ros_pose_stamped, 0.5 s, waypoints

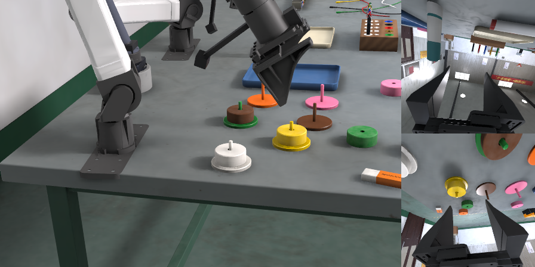R 337 -240 83, 52 1 -86, -4 100 -2, 72. L 268 316 108, 96 -15 -22, 16 99 2, 75. Camera 377 -1216 443, -17 90 -41, 99 16 -5
right_pose: {position: {x: 0.3373, y: -0.2398, z: 0.0830}, orientation: {x: -0.024, y: 0.963, z: -0.003, w: 0.269}}
right_gripper: {position: 0.0721}
left_pose: {position: {x: 0.2677, y: 0.3157, z: 0.1078}, orientation: {x: 0.069, y: 0.778, z: -0.044, w: 0.623}}
left_gripper: {position: 0.0750}

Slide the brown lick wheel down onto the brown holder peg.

right_pose: {position: {x: 0.2709, y: -0.1908, z: 0.0722}, orientation: {x: -0.080, y: 0.965, z: 0.014, w: 0.249}}
left_pose: {position: {x: 0.2677, y: 0.3158, z: 0.1078}, orientation: {x: 0.069, y: 0.778, z: -0.044, w: 0.623}}
